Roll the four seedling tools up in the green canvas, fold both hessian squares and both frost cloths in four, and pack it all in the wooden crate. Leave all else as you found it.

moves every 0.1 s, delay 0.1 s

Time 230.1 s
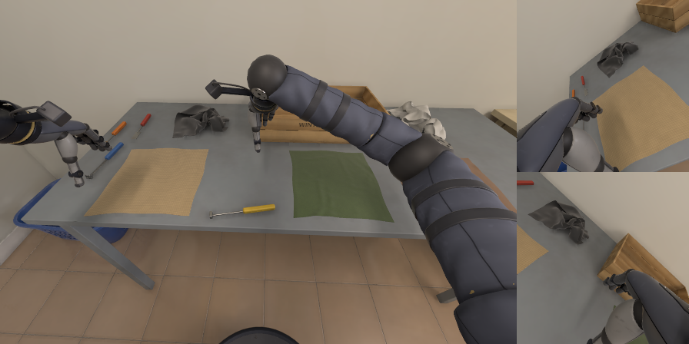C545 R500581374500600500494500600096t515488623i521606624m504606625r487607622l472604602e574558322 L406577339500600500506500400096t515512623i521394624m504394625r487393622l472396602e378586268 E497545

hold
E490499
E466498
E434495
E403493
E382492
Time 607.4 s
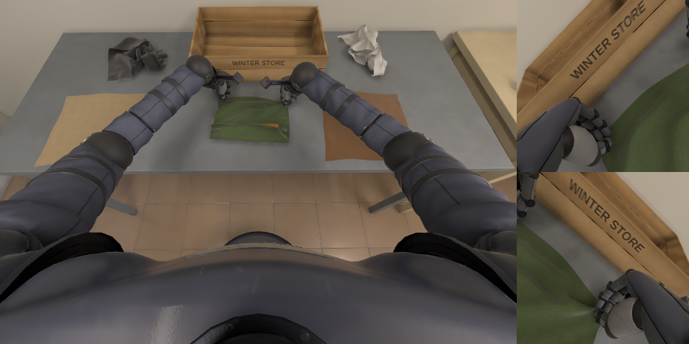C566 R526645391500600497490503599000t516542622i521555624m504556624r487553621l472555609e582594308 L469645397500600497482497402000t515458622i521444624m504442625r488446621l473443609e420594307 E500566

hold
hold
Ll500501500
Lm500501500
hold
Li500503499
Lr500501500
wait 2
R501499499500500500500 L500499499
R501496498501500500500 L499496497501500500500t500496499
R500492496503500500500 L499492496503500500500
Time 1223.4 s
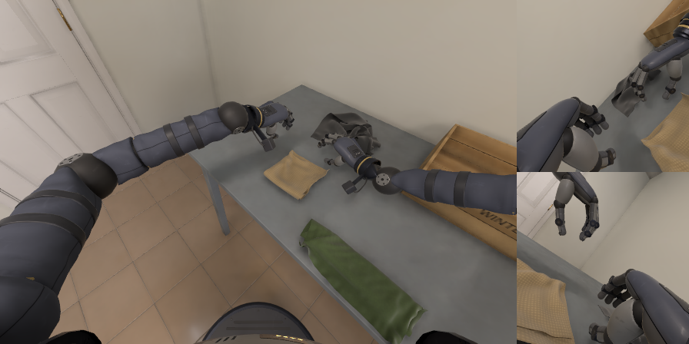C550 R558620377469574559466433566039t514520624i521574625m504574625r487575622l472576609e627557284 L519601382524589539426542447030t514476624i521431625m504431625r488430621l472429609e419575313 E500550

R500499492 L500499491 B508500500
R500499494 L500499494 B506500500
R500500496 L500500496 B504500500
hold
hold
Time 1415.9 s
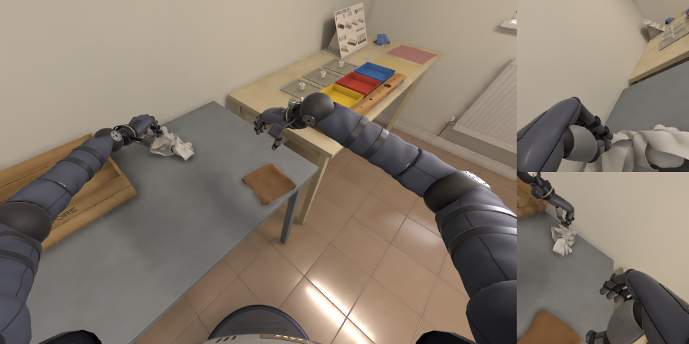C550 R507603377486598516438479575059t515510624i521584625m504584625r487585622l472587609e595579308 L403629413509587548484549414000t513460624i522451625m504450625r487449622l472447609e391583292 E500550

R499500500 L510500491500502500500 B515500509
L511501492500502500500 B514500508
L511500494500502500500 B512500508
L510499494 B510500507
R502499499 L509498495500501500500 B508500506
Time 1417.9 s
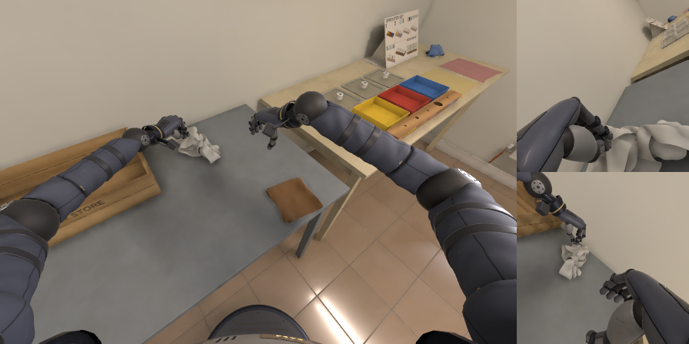C550 R504603377487598516436479574059t515510624i521584625m504584625r487585622l472587609e592579310 L432628412516587546470548418000t513460624i522451625m504450625r487449622l472447609e395584295 E500550

L529500505500505500500 B505500522
L529500504500505500500 B505500522
L529499503500504500500 B505500521
R501499500 L528500503500504500500 B505500520
R502500500 L528500503500504500500 B505500518
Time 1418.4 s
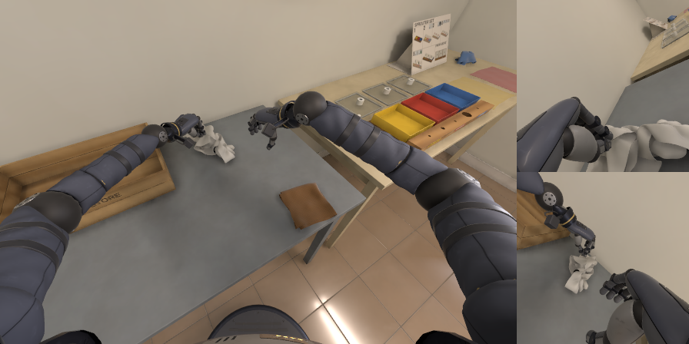C550 R503603377487598515436480574059t515510624i521584625m504584625r487585622l472587609e592579309 L446628414520588544464548420000t513460624i522451625m504450625r487449622l472447609e402586300 E500550

R504500500500501500500 L526500503500504500500 B504500517
R505500500 L524500503500504500500 B503500514
R505499499500501500500 L521499502500503500500 B503500512
R505499499 L519499501500502500500e509497507 B503500509
R506500500500501500500 L516500501500502500500 B502500507
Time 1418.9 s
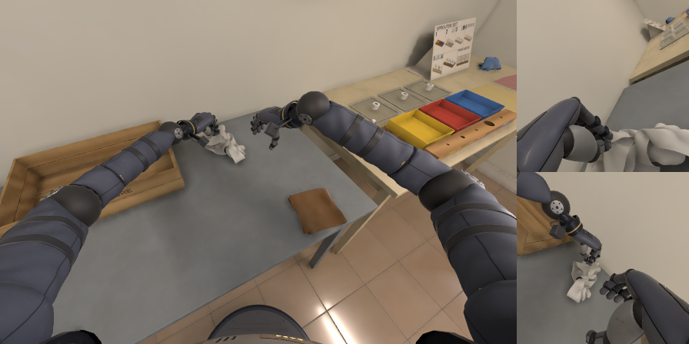C550 R506603377487598516437480575059t515510624i521584625m504584625r487585622l472587609e593579309 L461629416523588542458548423000t513460624i522451625m504450625r487449622l472447609e410586305 E500550

R506501500 L513500502500502500500
R507500499500502500500 L510500501500502500500
R506499499 L508499501
R504500499 L505499501
R503501500 L503500501
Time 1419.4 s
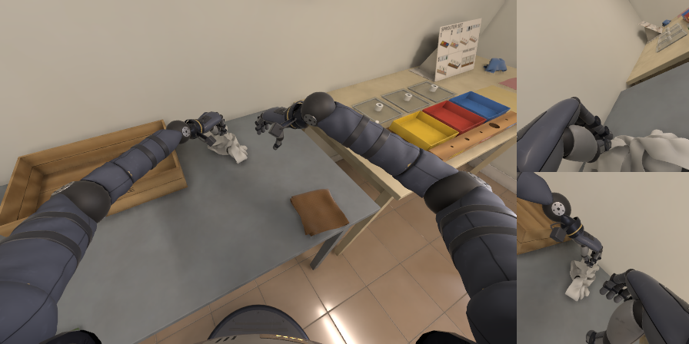C550 R509603377487598516438480576059t515510624i521584625m504584625r487585622l472587609e595579308 L466628417524588542456548424000t513460624i522451625m504450625r487449622l472447609e413586307 E500550

R501500500
hold
hold
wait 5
R500503500e500503500 L500499500e499501500
R500507500e500507500 Le497504501
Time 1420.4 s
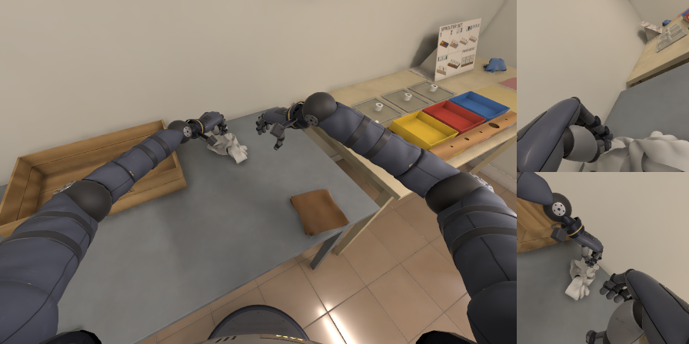C550 R509604377487598516438480576059t515510624i521584625m504584625r487585622l472587609e596579307 L466628417524588542456548424000t513460624i522451625m504450625r487449622l472447609e413586307 E500550

R500511500e500511500 L500499500e495506501
R500513500e500514500 Le495507501
R500516500e500516500 Le495509501
R500518499e500518500 Le494511501
R500518500e500519500 Le494511501
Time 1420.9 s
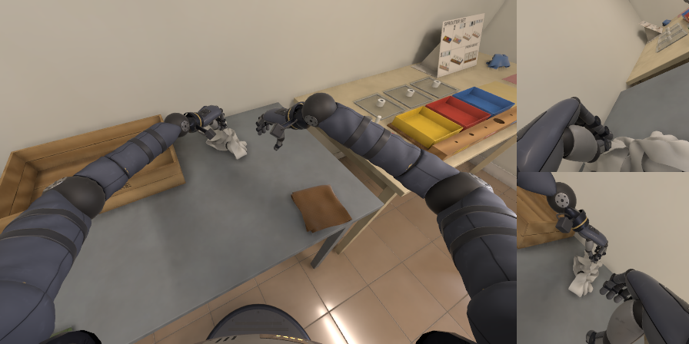C550 R509604377487598516438480576059t515510624i521584625m504584625r487585622l472587609e596578307 L466621417524588542456548424000t513460624i522451625m504450625r487449622l472447609e411582307 E500550

R500518500e500519500 Le495511501
R500518500e500518500 Le496511501
R500516500e500517500 Le497510501
R500513500e500514500 Le497508501
R500510499e500511500 L500501500e498506501
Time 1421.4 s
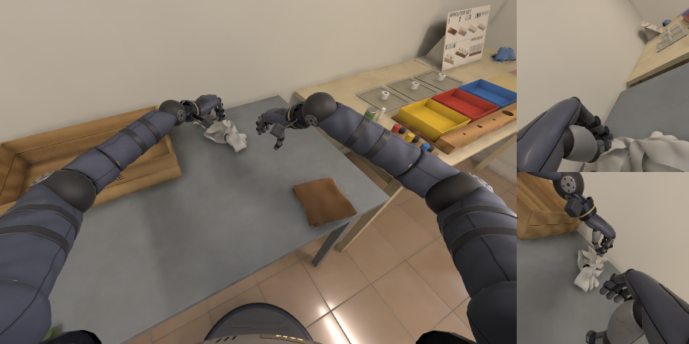C550 R509603377487598516438480576059t515510624i521584625m504584625r487585622l472587609e595579307 L466610417524588542457548424000t513460624i522451625m504450625r487449622l472447609e408578308 E500550

R500507499e501507500 Le499504500
L500500499
hold
hold
hold
hold
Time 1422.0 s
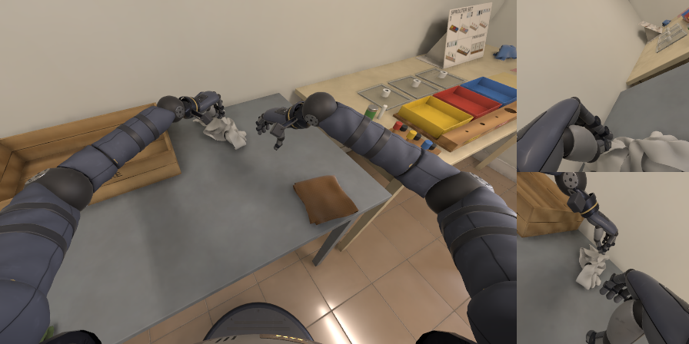C550 R509603377487598516438480576059t515510624i521584625m504584625r487585622l472587609e596579307 L466609417524588542456548424000t513460624i522451625m504450625r487449622l472447609e408577308 E500550

hold
hold
R500500500
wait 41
Lt500498499i501496501m500499500
L501500501499501501500t500500499i501492502m500498500r500498500l500498500
L501500502497502502500t500507499i501488502m500492500r500493500l500495500
L501499502497502502500t500505500i501492501m500495501r500495500
L501500501497501502500t500510501i500487501m500490501r500491500l500491500
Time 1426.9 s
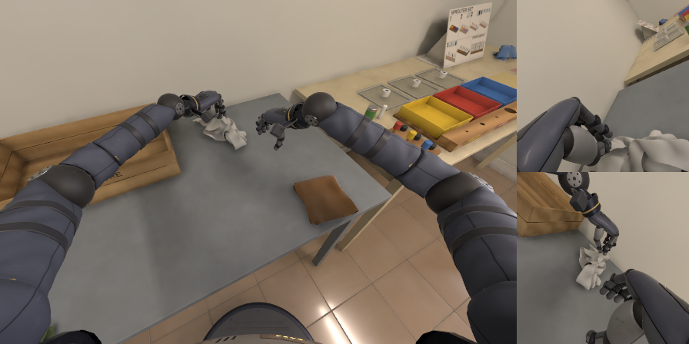C550 R509603377487598516438480576059t515510624i521584625m504584625r487585622l472587609e596579307 L466609417523589539454545423004t513464624i522446627m504444625r487444622l472443609e409576309 E500550

L501500501497501502500t501504500i500493499m500496500r500496500l500495500
L500500502497502502500t501507500i499490498m500492500r500492500l500493500
L500500502497502501500t501501500i499498499m500498500r500497500l500497500
L501500502497502501500t501506500i500493500m500493500r500492500l500492500
L501500501497502502500t500504500i500496500m500496500r500496500l500495500
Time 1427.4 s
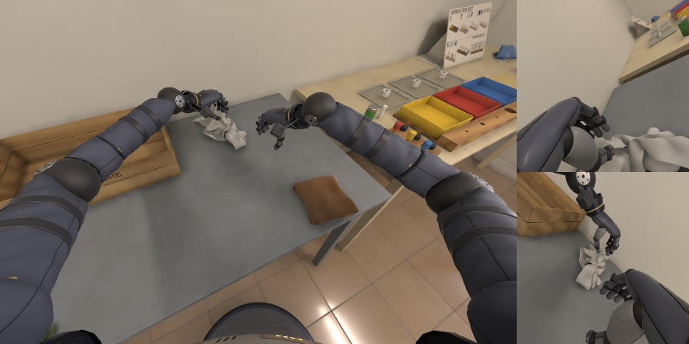C550 R509603377487598516438480576059t515510624i521584625m504584625r487585622l472587609e596579307 L467609418521592532450539423021t514471624i521435626m504436625r487435622l472433610e413574311 E500550

L501500501497501502500t500507500i500493500m500492500r500493500l500493500
L501500502497501502500t501503501i499498500m500497500r500497500l500497500
L501500502497502502500t501506501i499495500m500494500r500493500l500494500
L500500502497502502500t500503500i500497500m500497500r500497500l500497500
L501503502497501503500t500505500i500495500m500495500r500495500l500495500
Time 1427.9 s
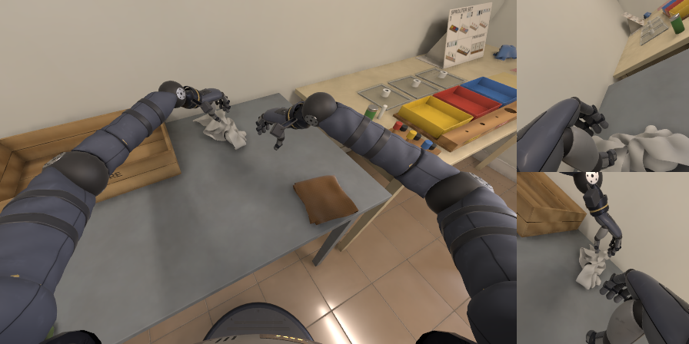C550 R509603377487598516438480576059t515510624i521584625m504584625r487585622l472587609e596579307 L467609419519594527447533422036t515479625i521428626m504428625r487427622l472425610e416572313 E500550

L501506502496502503500
L501510501495502503500
L502513501495502504500
L501515501495503505500
L501513501495503504500t500497500i500502500r500503500l500502500
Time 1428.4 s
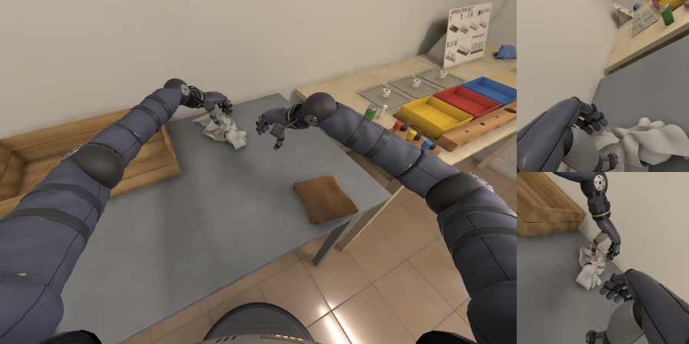C550 R509603377487598516438480576059t515510624i521584625m504584625r487585622l472587609e596579307 L468615419514597518442522422044t515483625i521424626m504424625r487423622l472422610e423570316 E500550

L501508501m500502500
L500504500499500501500
L500502500499500501500
Lm500501500
hold
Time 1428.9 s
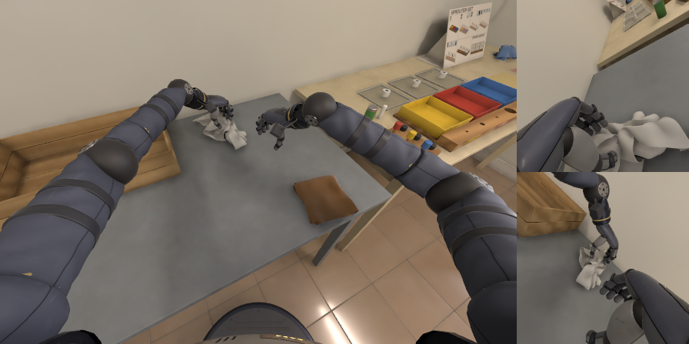C550 R509603377487598516438480576059t515510624i521584625m504584625r487585622l472587609e596579307 L468618419511599513439517422039t515480625i521426626m504426625r487426622l472423610e431569319 E500550

Lt500497500i500504500m500503500r500503500l500503500
Lt500493499i500505499m500502500r500506500l500507500
Lt501486497i500509498m500504499r500507500l500507500
Lt501484496i500509498m500505499r500506500l501506500
hold
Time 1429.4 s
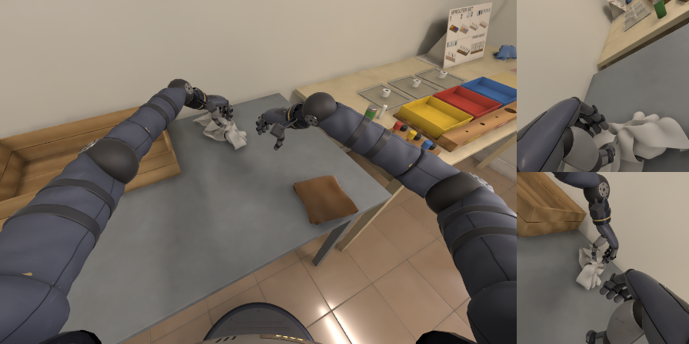C550 R509603377487598516438480576059t515510624i521584625m504584625r487585622l472587609e596579307 L468618419511599513439517422023t516469623i521434624m504430625r487433622l472430610e431569319 E500550

Lt501492498i500505499m500504499r500503500l500503500
Lt500494498i500504499m500504499r500503500l500503500
Lt500495499i500504499r500503500l500503500
Li500503500m500503500l500503500
Lt500498500i500503500r500502500l500503500
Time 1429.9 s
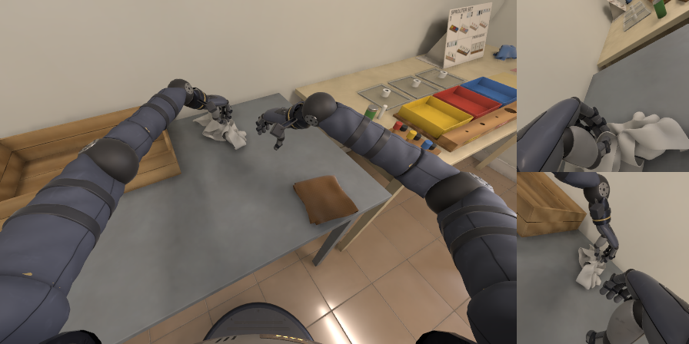C550 R509603377487598516438480576059t515510624i521584625m504584625r487585622l472587609e596579307 L468618419511599513439517422002t516457620i521442623m504437624r487438622l472436610e431569319 E500550

Lt500498500m500502500r500502500
Lt500497500i500503500m500503500r500503500l500502500
Lt500496499i500504499l500502500
Lt500496499m500503500r500503500l500503500
Lt500495499i500505499r500503500
Lm500502500l500502500
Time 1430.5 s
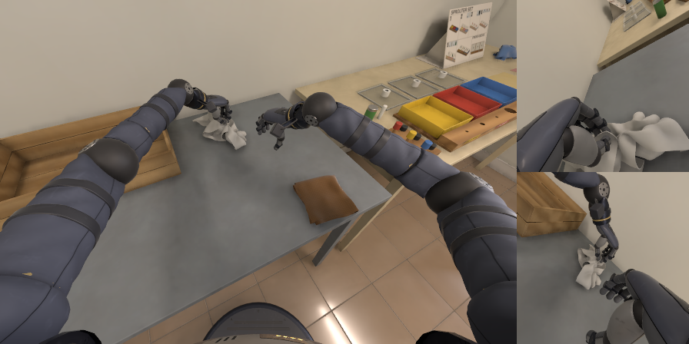C550 R509603377487598516438480576059t515510624i521584625m504584625r487585622l472587609e596579307 L468618419511599513439517422000t516456621i521443624m504441624r487443622l472441610e431569319 E500550

Lt501494498i499506499m500502500
Lt501493497i499507498m500503499r500502500l500502500
Ll500502500
Lr500502499l500502500
Lm500502500
Lt501492497i500507498r500501500
hold
Ll500501500
Lt501491497i499507497m500502499r500501500
hold
R500500500t500501500i500499500r500498500l500498500
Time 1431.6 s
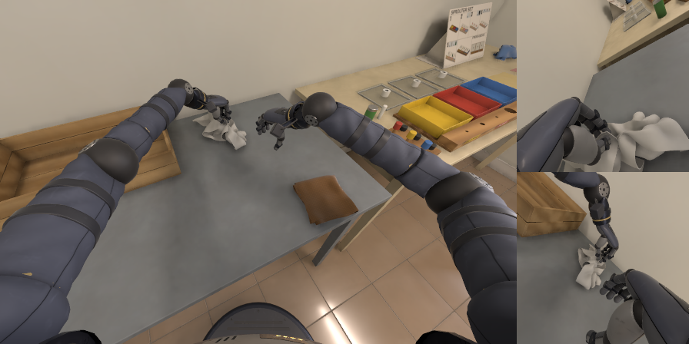C550 R509603377487598516438480576059t515510624i521584625m504584625r487585622l472587609e596579307 L468618419511599513439517422000t515456622i521444625m504444624r487447622l472445610e431569319 E500550

R495502504m500499500 Li499508498
R488506509500499500500t500504500i500496500m500497500r500497500l500497500 Ll500501500
R481509515499498499500i500498500m500499500r500496500l500497500 L499501500r500501500
R476511519499497499500t501509500i500496500m500498500r500494500l500495500 Li500508497m501503500
R475511521500497500500t500505500i500495500m500495500l500496500 Lt502490496
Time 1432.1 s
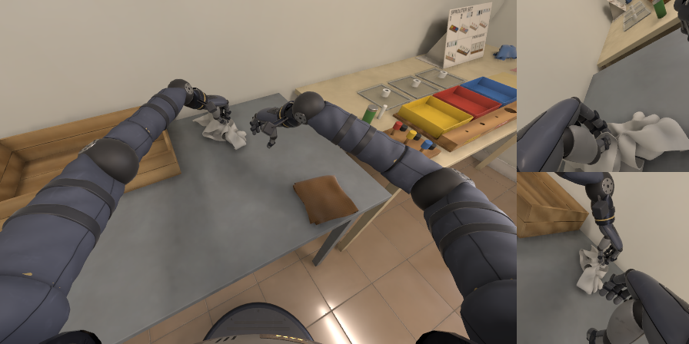C550 R501607383488598514436481574051t515515624i521580625m504582625r487579622l472581609e586579311 L468618419511599513439517422000t515456622i520444625m504444624r487448622l472446610e431569319 E500550

R475511521500498500500t500504500r500495500l500495500 Li500508497m500503499r500501500
R475511520500498499500t500503500i500496500m500495500r500496500l500496500 Li500509497l500501500
R475512520500497499500i500496500m500495500r500495500l500495500
R476513518t500503500i500496500m500495500r500496500l500496500
R480513516500498499500t500503500i500496500m500495500r500496500l500496500
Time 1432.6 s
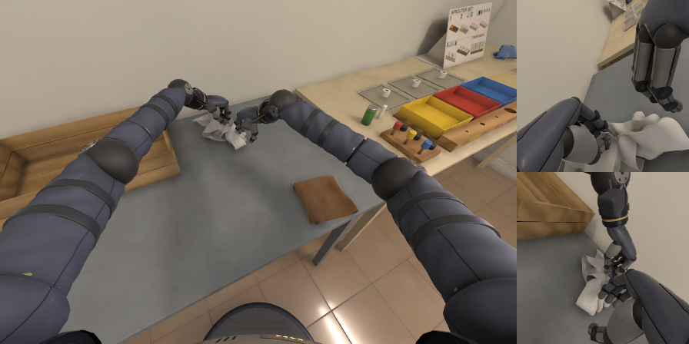C550 R489613393488599512432483572039t515520624i521574625m504574625r487573622l472574609e571578316 L468618419511599513439517422000t515456622i522445625m504445624r487449622l472447610e431569319 E500550

R487516511500498499500t500503500i500496500m500496500
R493519506499498499500t500503500i500497500m500496500r500497500l500498500
R496520503t500504500i500497500
R497519503499499499500i500499500m500499500r500496500l501496500
R497517502499499498500t500501500m500499500r500499500l501499500
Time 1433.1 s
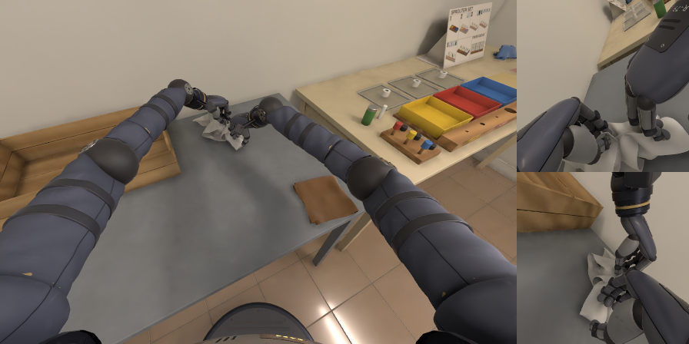C550 R483624398490599510430486570027t515525624i521568625m504568625r487567622l472570609e557579317 L468618419511599513439517422000t515456622i522445625m504445624r487449622l472447610e431569319 E500550

R497513501499499498500t500502500r500496500l500496500
R499510501498499498500t500507499i500497500m500498500l500496500
R499508501497500497500t500501500i500499500m500500501r500499500l500498500
R500506501497500497500t500504499i500499500m500499500r500498500l500498500
R500504500498500498500t500500501i500499501m500498500e495493502
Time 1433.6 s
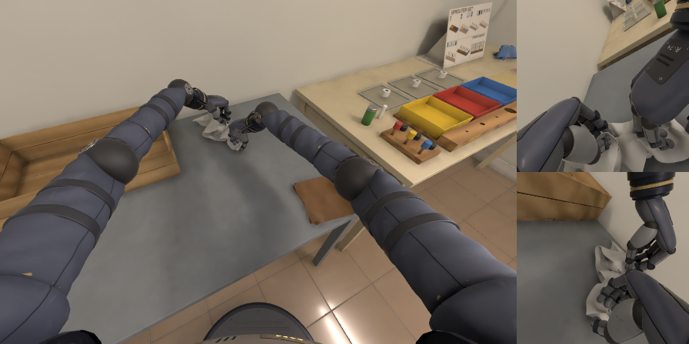C550 R482630398494600505428492569022t515529624i521567625m504566625r487564622l472566609e551578317 L468618419511599513439517422000t515456622i522445625m504445624r487449622l472447610e431569319 E500550

R501503499t500502501i500497501m500495500
R502503498499500499500t500502500i500496500r500496500l500496500
R503503498t500505500i500493500m500495500
Ri500494500m500495500r500495500l500495500
R502502499t499504500i500494499m500496500 L500500500
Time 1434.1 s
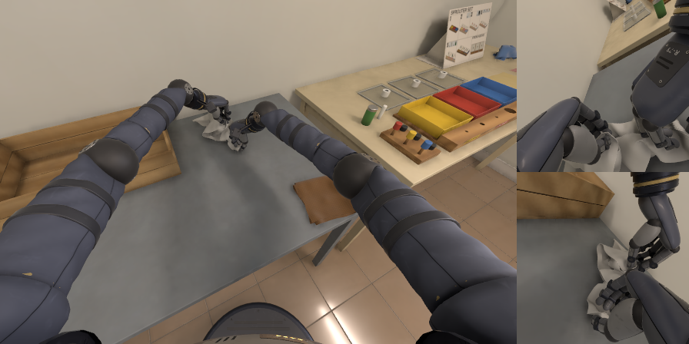C550 R483630398495600504428494569011t516534624i521560626m504560625r487558622l472561609e551577318 L468618419511599513439517422000t515456622i522445625m504445624r487449622l472447610e431569319 E500550

R502502498500500500500t499504500i500493499m500496500r500495500l500494500
Rt500505500i500494500m500495500r500495500l500494500
Rt500505500i500495500r500494500l501494500
R501501500t500506500i500494500m500495500r500494500l501494500
Rt500507500i500493499m500495500r500494500
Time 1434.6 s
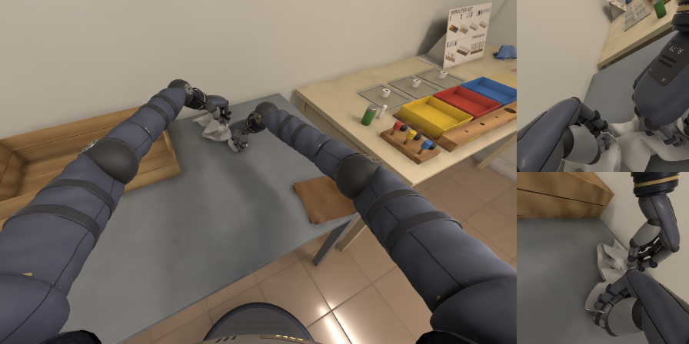C550 R483630398495600505428494569001t515537625i521553626m504555626r487551622l472552610e552578318 L468618419511599513439517422000t515456622i522445625m504445624r487449622l472447610e431569319 E500550

Rt500508499i500494498m500494499
Rt500504498m500493499
Rt501512496i499494498m500496498
Rt501520493i499492497m501495497
Rt502527491i499490496m501495497
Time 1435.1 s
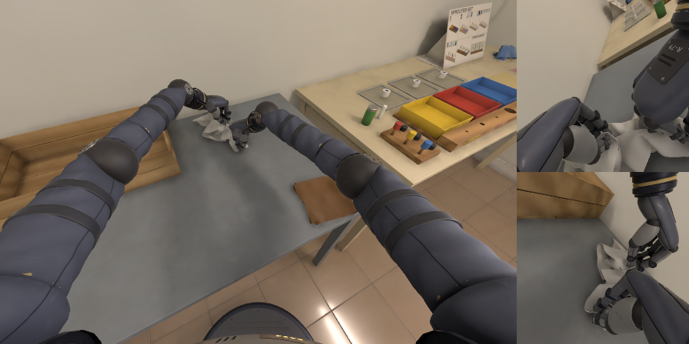C550 R483630398495600505428494569000t515537626i521550626m504552626r487547622l473549610e553577318 L468618419511599513439517422000t515456622i522445625m504445624r487449622l472447610e431569319 E500550

hold
hold
Ri497488495
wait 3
R500502500502500502500t502521492i499488495r500501500
R499502500504500504500t502514495i500494497m500497498r500503500l499503500
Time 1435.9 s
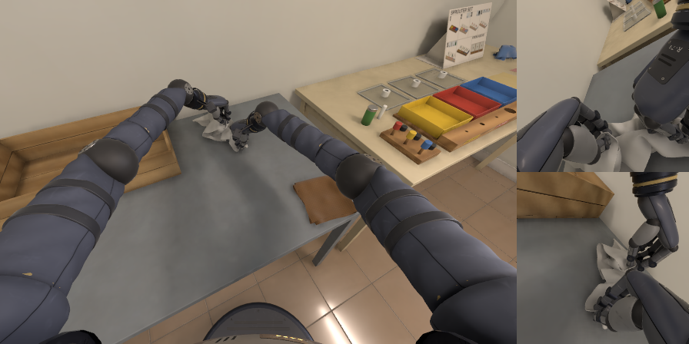C550 R483630398495600505428493569000t514539626i521551626m504552626r487547622l473549610e553577318 L468618419511599513439517422000t515456622i522445625m504445624r487449622l472447610e431569319 E500550

R500501499505500506500t501500498i500505500m500505499r501506499l500507500
R500501500506500507500t501500499i500502500m500503500r500507500l500507500
R499500501506501507500t501491499i500511499m500511500r500515501l500513500
R499499501505501505500t500494500i500506499m500506501r500507500l500506500
R498500502503500503500t500487499i500510499m500510500r500509499l500509500
